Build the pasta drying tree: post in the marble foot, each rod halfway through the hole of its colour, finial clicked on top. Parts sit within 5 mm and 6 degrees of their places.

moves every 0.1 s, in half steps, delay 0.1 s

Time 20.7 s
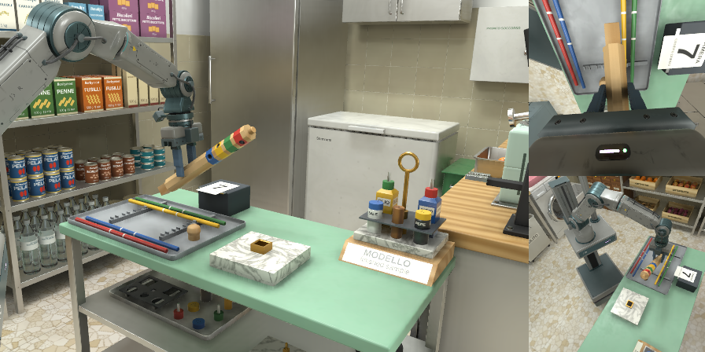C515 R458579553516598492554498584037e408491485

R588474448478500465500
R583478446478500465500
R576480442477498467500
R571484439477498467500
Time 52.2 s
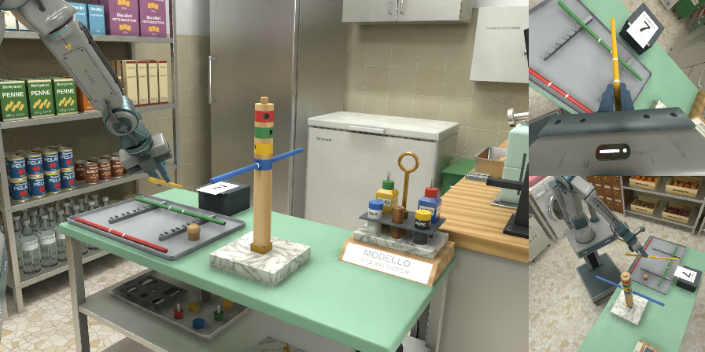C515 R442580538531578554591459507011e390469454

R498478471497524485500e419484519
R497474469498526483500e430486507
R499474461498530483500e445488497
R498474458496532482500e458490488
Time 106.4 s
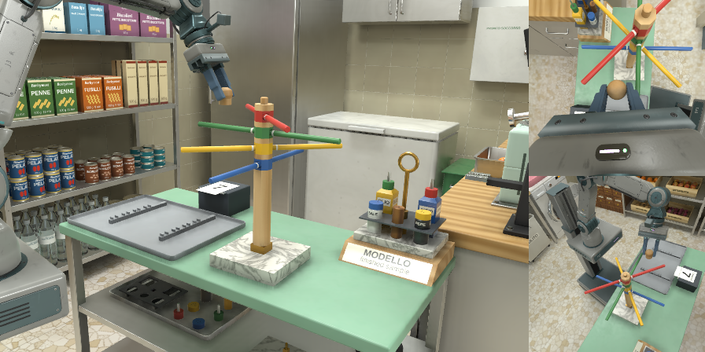C515 R484524530543588477454500411033e400469477

R544454422500512500500
R537462433499512498500
R529470448499510498500
R521480463
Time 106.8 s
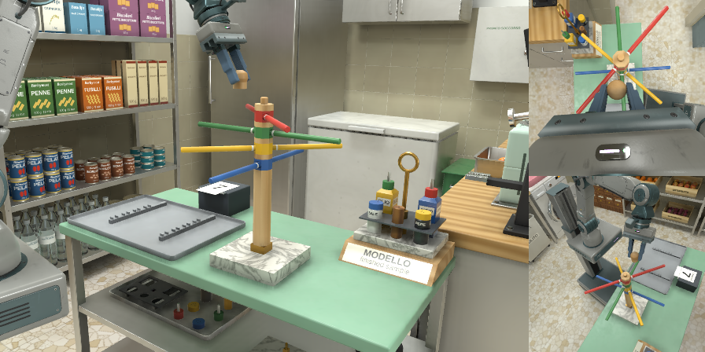C515 R492516515541588474447500415033e401469473

R511490482500502500500
hold
hold
hold
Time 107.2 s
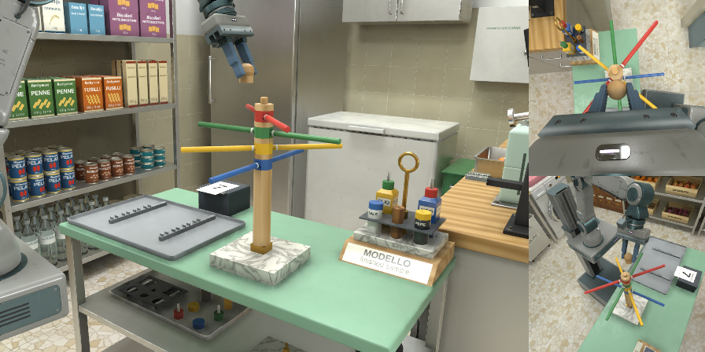C515 R495513511540588473444500417033e402469473

R512508492
R527514485
R535520480
R535518480
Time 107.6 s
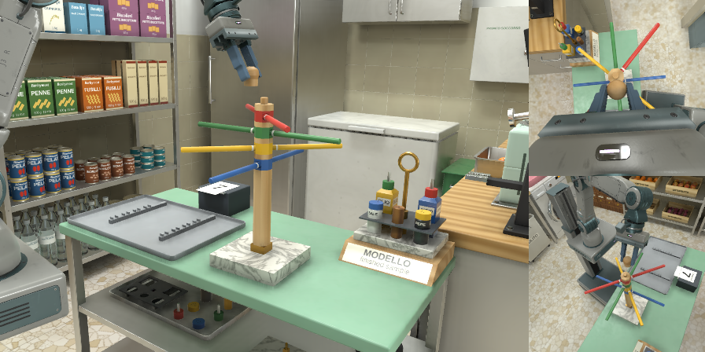C515 R499515509540588473444500417033e403469473

R532516482e513508509
R525514486
R513508494
hold
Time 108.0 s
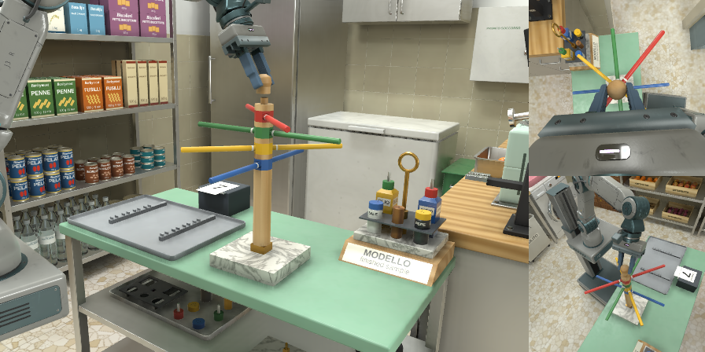C515 R505518505540588473444500417033e406471474

hold
R500500500
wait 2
R500506500
R500514500
R501518502
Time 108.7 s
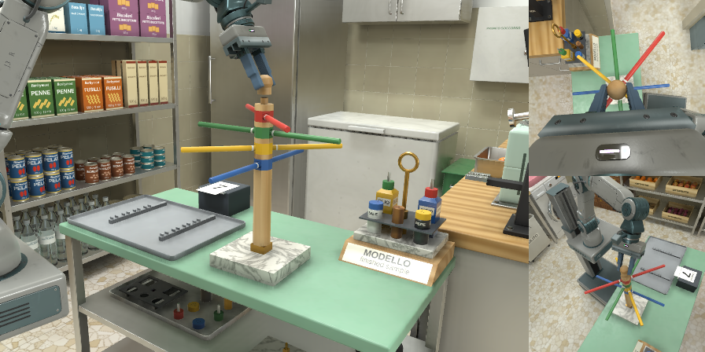C515 R505519505540588473444500417033e406471474

R501518502
R500520500
R502522499
R503522497
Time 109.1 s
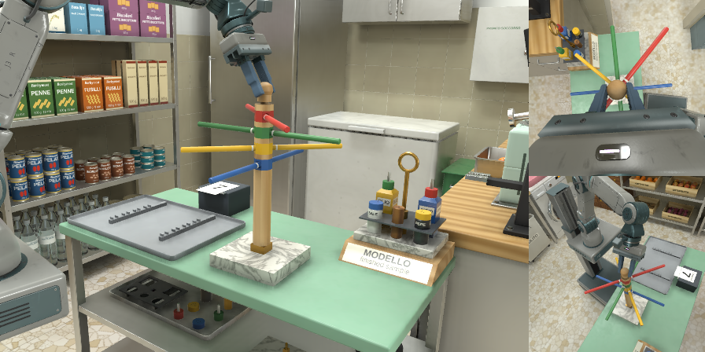C515 R505523505540588473444500417033e406471474

R504526499
R504526499
hold
hold
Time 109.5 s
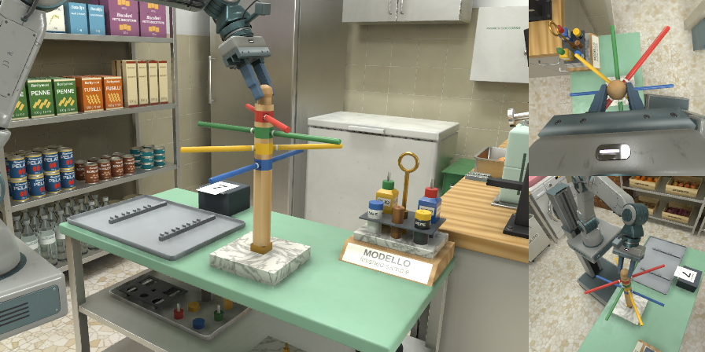C515 R505523505542587473445501417033e406471474

R503518500
R503508500
R501498502
R498490501
hold
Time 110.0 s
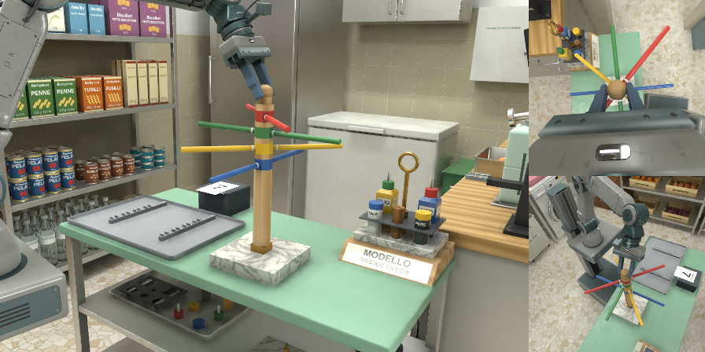C515 R505523505540587473444500417033e406471474

hold
R499494498
hold
hold
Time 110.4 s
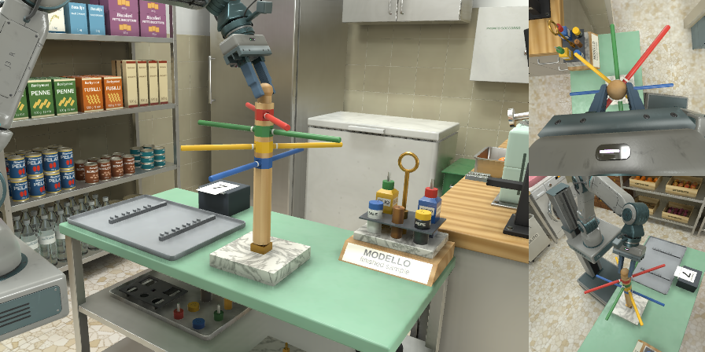C515 R505523505540588473444500417033e406471474

hold
R500502500
R500504500500500500523
R500504500
hold
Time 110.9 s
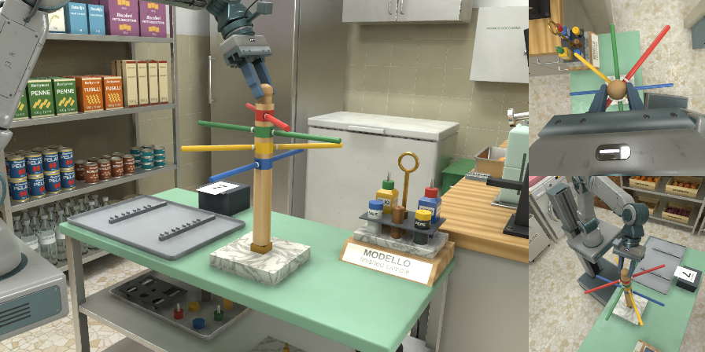C515 R505523505540588474444501417056e406471474

hold
R498498501
R497480500
R496460501
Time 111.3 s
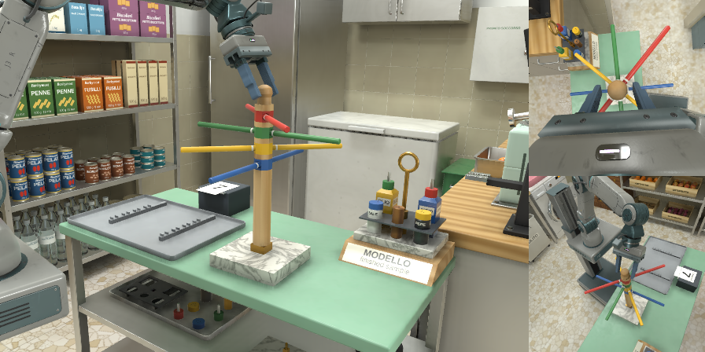C515 R505523505540588473444500417056e406471474

R481450511
R461448526
R446458536
R443470538
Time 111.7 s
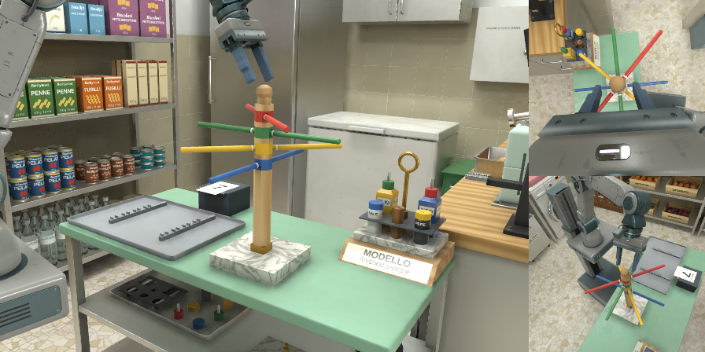C515 R501514508540588474444500417056e405470474

R454482532
R467488523
R482494510
hold
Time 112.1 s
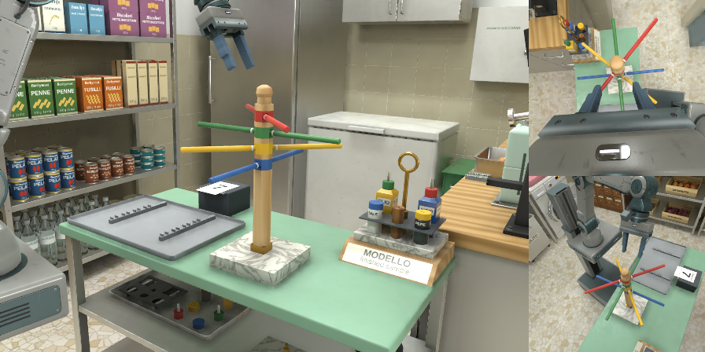C515 R491508515541587473444500417056e400469474

hold
hold
hold
hold
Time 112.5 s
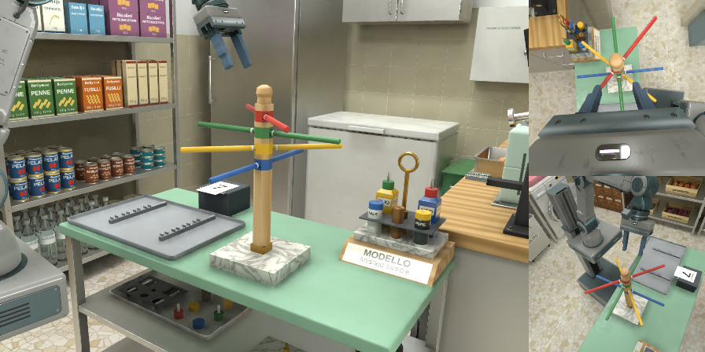C515 R490508515540588473444500417056e400469474

hold
hold
hold
hold
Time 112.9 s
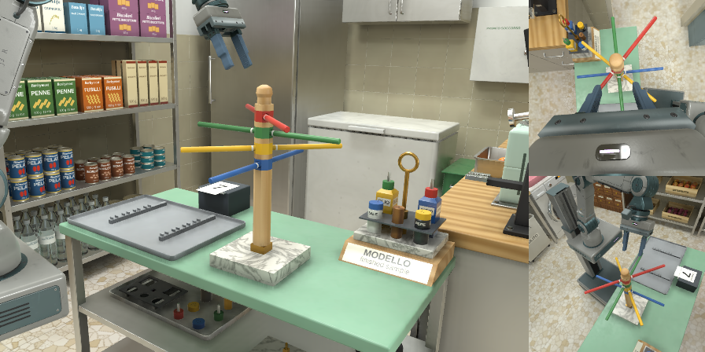C515 R491508515540588473444500417056e400469474

hold
hold
hold
hold
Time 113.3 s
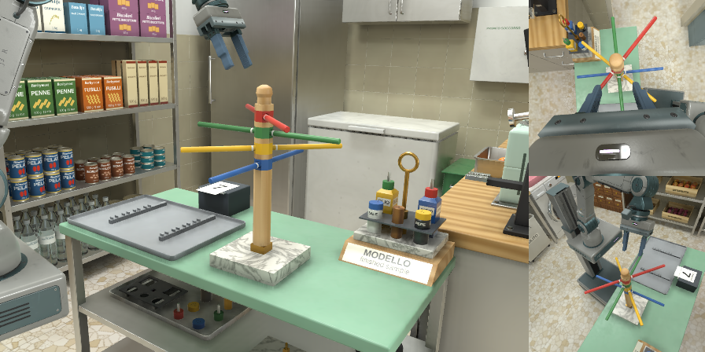C515 R491508515540588473444500417056e400469474

done
